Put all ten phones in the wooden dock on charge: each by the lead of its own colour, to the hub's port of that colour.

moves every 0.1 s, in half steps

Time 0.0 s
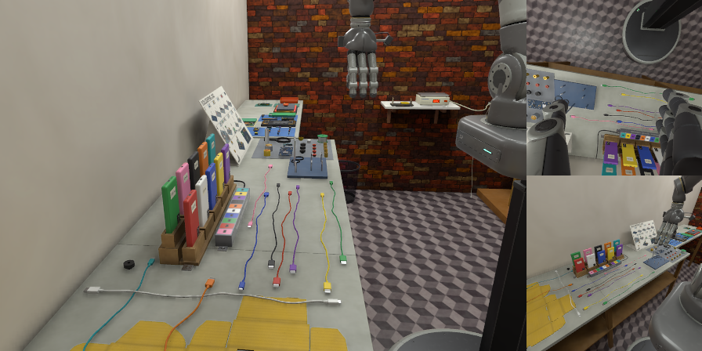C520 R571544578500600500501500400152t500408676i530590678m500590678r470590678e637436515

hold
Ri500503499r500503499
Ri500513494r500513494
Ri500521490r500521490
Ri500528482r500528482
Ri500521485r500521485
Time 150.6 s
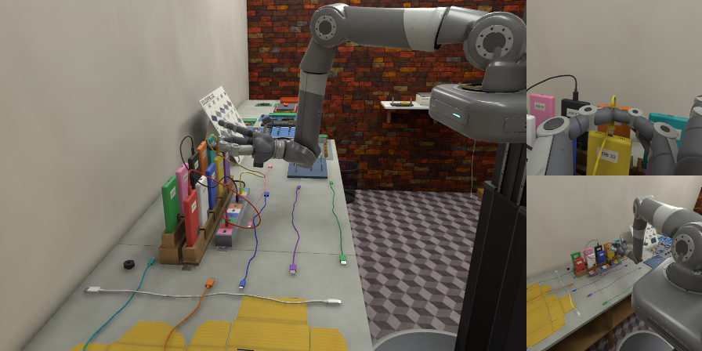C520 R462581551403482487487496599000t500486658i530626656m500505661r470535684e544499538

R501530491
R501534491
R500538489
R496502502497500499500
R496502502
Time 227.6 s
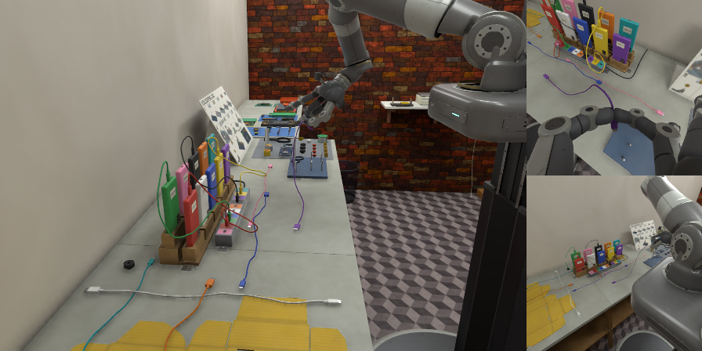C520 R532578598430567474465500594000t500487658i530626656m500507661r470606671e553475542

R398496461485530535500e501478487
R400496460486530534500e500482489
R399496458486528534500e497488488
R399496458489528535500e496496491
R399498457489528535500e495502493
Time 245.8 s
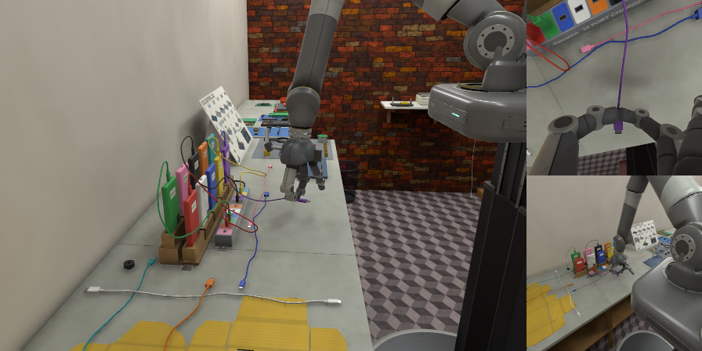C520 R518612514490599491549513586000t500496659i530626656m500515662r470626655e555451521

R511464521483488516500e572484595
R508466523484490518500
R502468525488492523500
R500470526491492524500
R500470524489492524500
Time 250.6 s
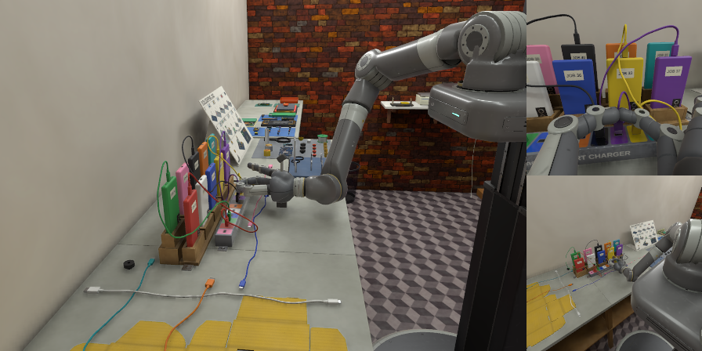C520 R477612541402502520520508598000t500496659i530626656m500515662r470626655e584532571

R497510499
R502510499
R504512500
R506514499
R506516499
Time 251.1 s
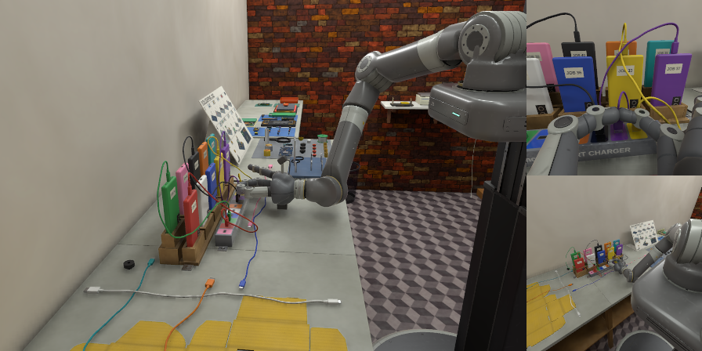C520 R477614541402501519519508598000t500496659i530626656m500515662r470626655e584533571

R503518501
R500520500
R500520500
R500522500
R500526500
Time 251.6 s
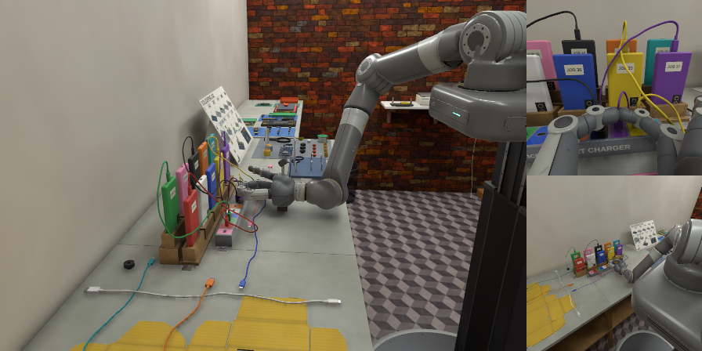C520 R478615541402500519519507598000t500496659i530626656m500515662r470626655e584535570

R498502501499500498500
hold
R498502501
hold
hold
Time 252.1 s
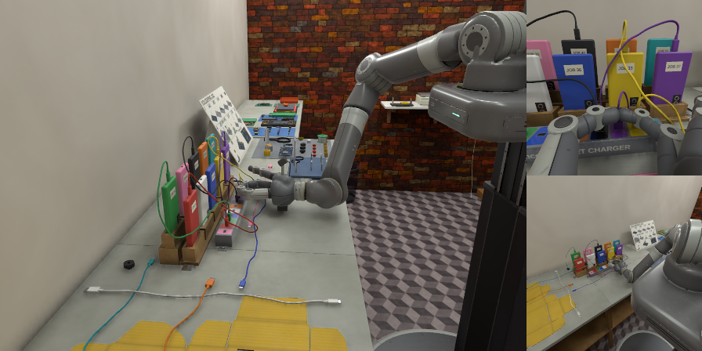C520 R477615541402501519519508598000t500496659i530626656m500515662r470626655e584534570

hold
Rt500486499i500499501m500498497r500499501
R502502499t500484497m500502497
R502502499t500481497m500503497
Rt500489500m500503498
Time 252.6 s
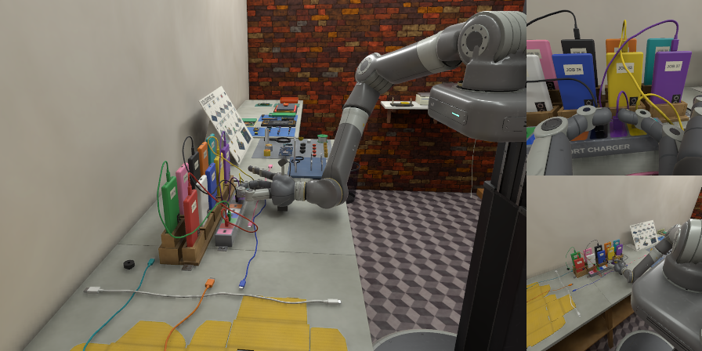C520 R478615541402501519519508598011t500482656i530625657m500516659r470625656e585534571

Rm500502499r500500501
Rm500501500
Rm500500501
R500498500t500499502
R504496498t500500502
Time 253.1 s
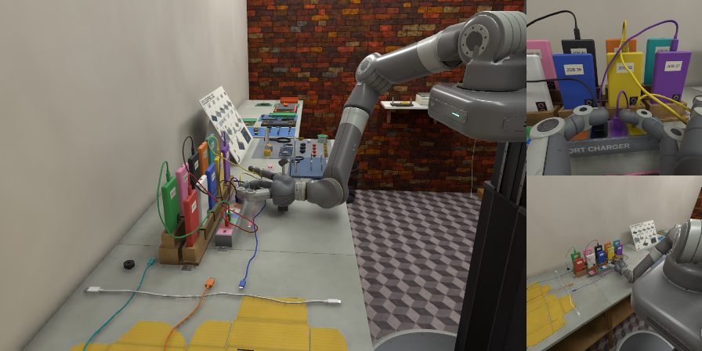C520 R478615541402501519519508598015t500479657i530625657m500517660r470625657e585534571

R512494497
R524492496t500501500
R540486498501500497500t500502499
R552480504506494493500
R556474519512486488500
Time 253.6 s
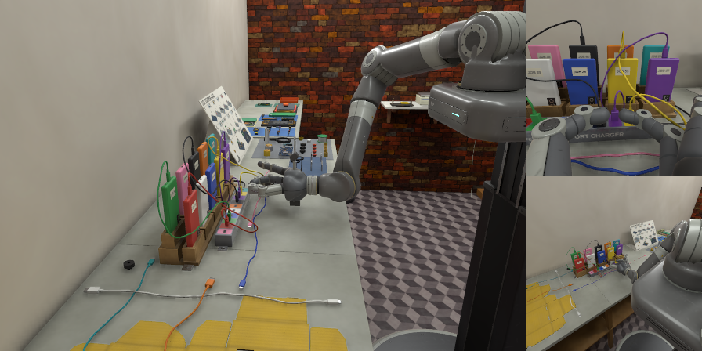C520 R488611541401504516517504599013t500480658i530625657m500517660r470625657e590529574

R555474537521480482500t500501500
R547476554527474477500
R540480563532470473500
R539480575535468470500
R540480583539468468500
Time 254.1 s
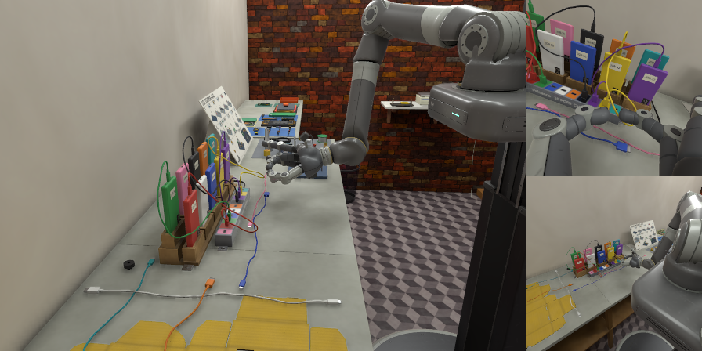C520 R501605557404526495489475596013t500481658i530625657m500517660r470625657e588495575

R538482593540468467500
R534486599541468465500
R527490608539468464500
R520494613535468461500
R511502617534470457500
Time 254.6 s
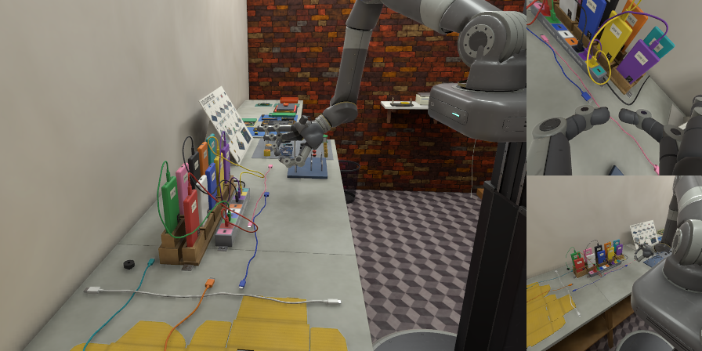C520 R510604585422560483450455574013t500481658i530625657m500517660r470625657e579472564

R502508617532474453500
R492514612529474451500
R484516609528476449500
R479522603530476448500
R475524594531476450500
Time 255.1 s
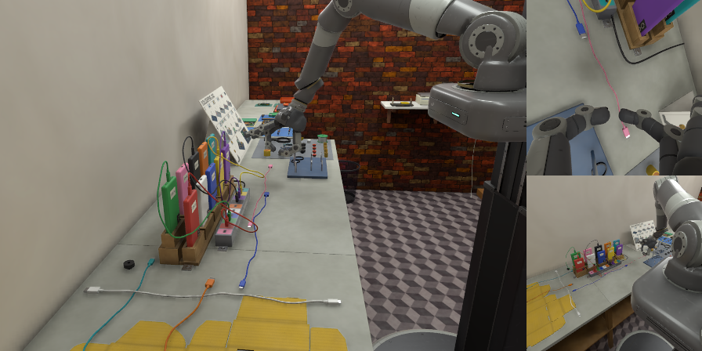C520 R508609615461591488416471546013t500481658i530625657m500517660r470625657e561479553

R472524582530478454500
R473526573530478459500
R477528558527480467500
R482532545523484473500
R488528527516488482500
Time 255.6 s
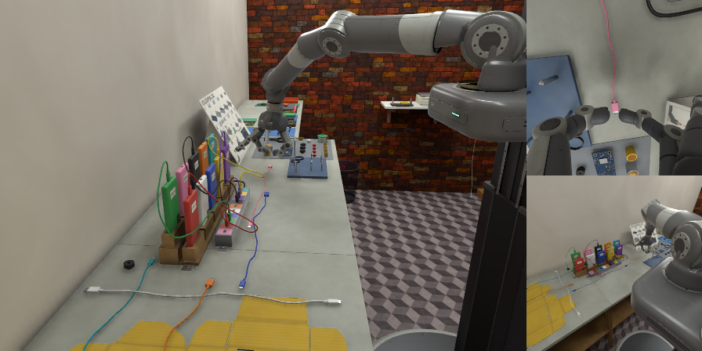C520 R504617632494600506404492526013t500481658i530625657m500517660r470625657e552505550

R491522510
R494512502504498498500
hold
hold
R500500500
hold
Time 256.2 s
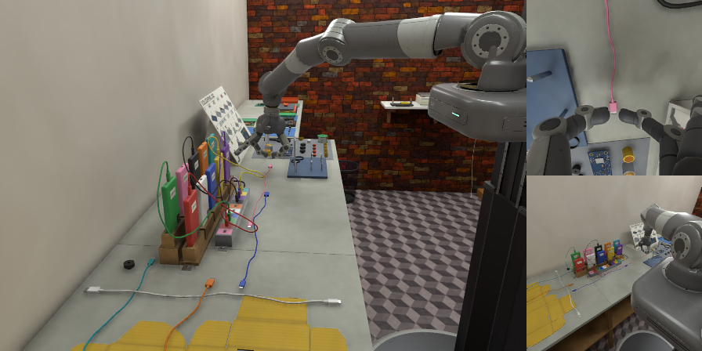C520 R503619633495600508403494524013t500481658i530625657m500517660r470625657e552510550

R498496501
R494494501
R494492501
R496490500
R498492501501502502500
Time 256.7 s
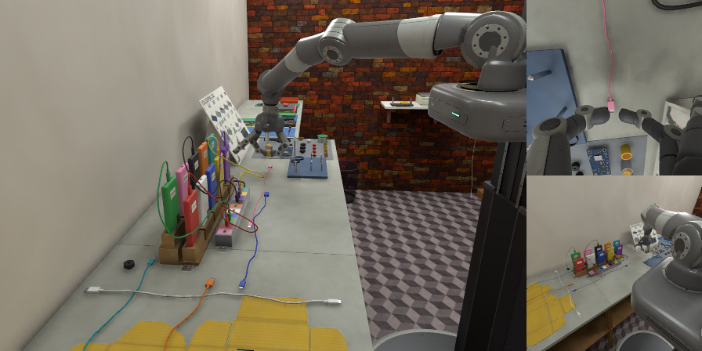C520 R502617633495600508403493524013t500481658i530625657m500517660r470625657e552510550

R502498499
R504504498
R502508499
hold
R502502499
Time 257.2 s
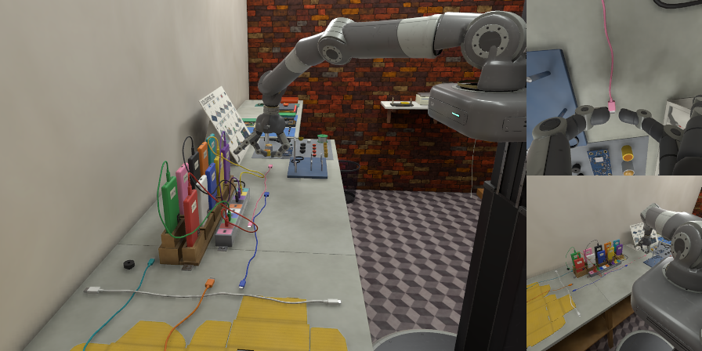C520 R502618633495600508403493525013t500481658i530625657m500517660r470625657e552509549

hold
R500500500
hold
hold
R502510499
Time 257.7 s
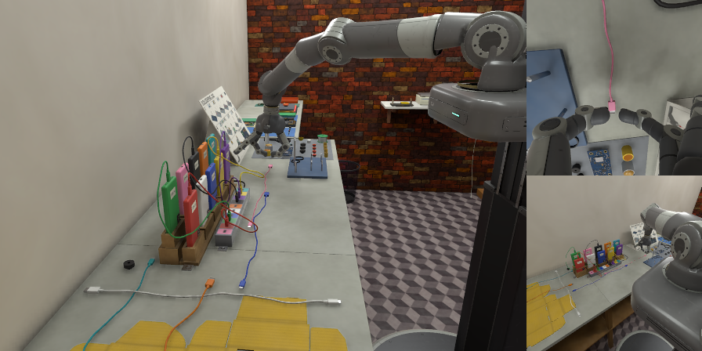C520 R502618633495600508403493525013t500481658i530625657m500517660r470625657e552509549

R502524499
R502538499
R502546499502498499500
R502544499
R499534498
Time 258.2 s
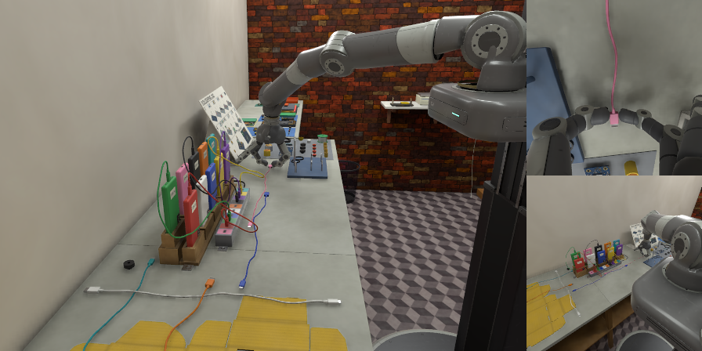C520 R503629633495599509403493524013t500481658i530625657m500517660r470625657e553518550

R499522498
R500514500
hold
hold
Rt500501501m500498500
Rt500504501m500495500
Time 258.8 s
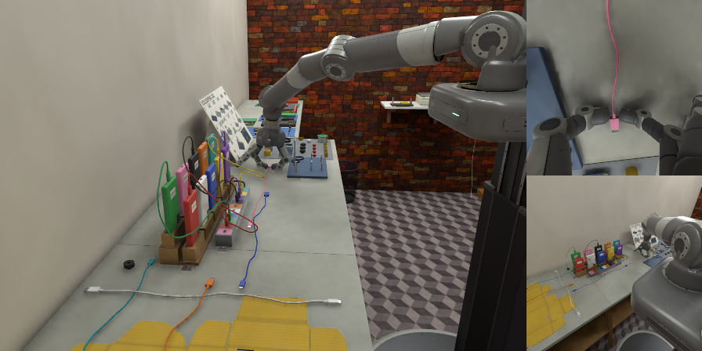C520 R503631633495599509403493524012t500482657i530625657m500517660r470625657e554521551

hold
Rm500495500
Rt500503501m500495500
Rt500503501m500495500
Rt500503501m500495500
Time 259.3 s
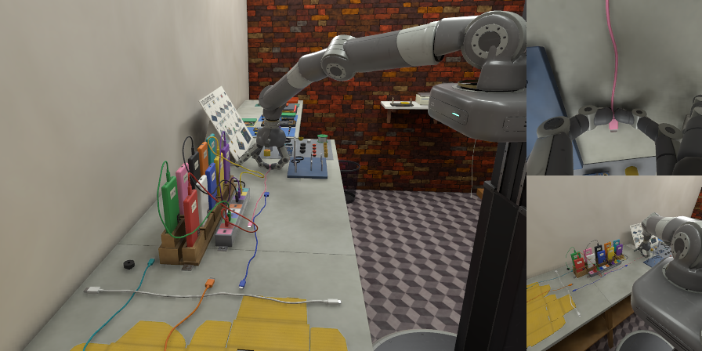C520 R503631633495599509403493524000t500486657i530625657m500510660r470625657e554521551

Rt500503501m500495500
Rt500504501m500500499
Rt500504500m500500499
Rt500505500
Rt500505500
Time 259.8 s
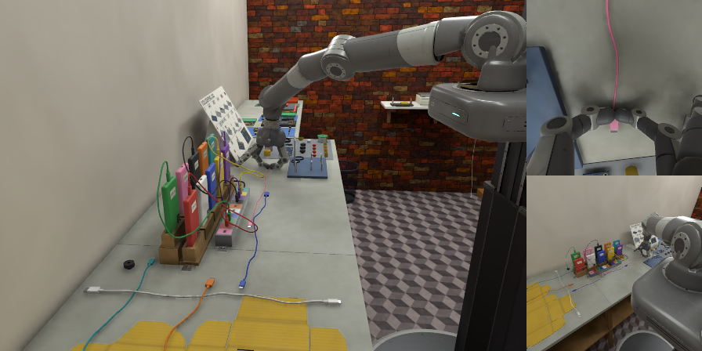C520 R503631633495599509403493524000t500489658i530625657m500510661r470625657e554521551

hold
Rt500505499m500499499
Rt500501499m500496498
R497506499t500502498i500497502m500493497r500498502
Ri500496503r500497503
Ri500495504r500496503
Ri500495504m500494497r500497503
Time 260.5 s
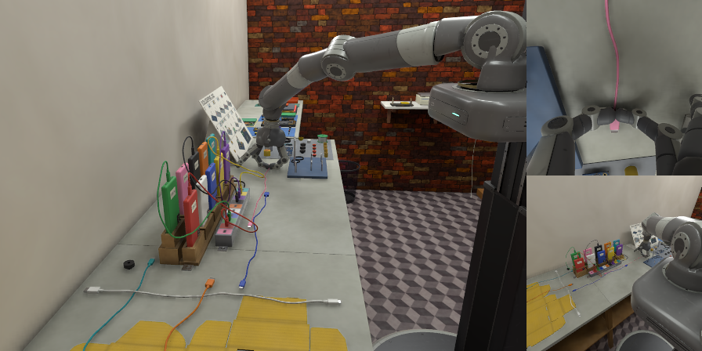C520 R503631633495599509403493524000t500490658i530621660m500511660r470622659e554521551

hold
Ri500497503r500496503
Rr500498502
hold
Ri500499500r500498501
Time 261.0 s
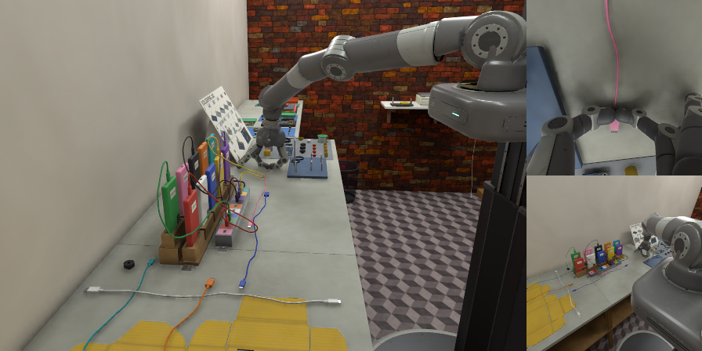C520 R503631633495599509403493524000t500490658i530617663m500511660r470619662e554521551

R499500498i500501499r500501499
R499492498
R500482500i500499500r500499501
R500472500t500504498i500497502
R502474499i500495504m500493496r500495503
